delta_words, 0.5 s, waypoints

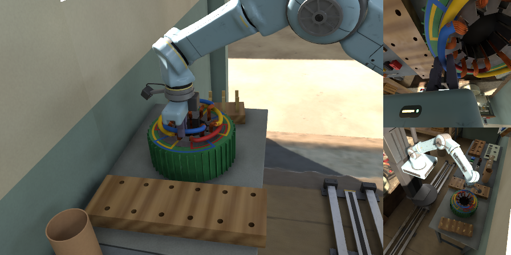R -53 419 639, -1 100 -5, 24 5 97, 10. Base. Camera 561, -4 55 84, 100 8 0

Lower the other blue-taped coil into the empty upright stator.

R right 0 tipaway 0 open 15 B500500500
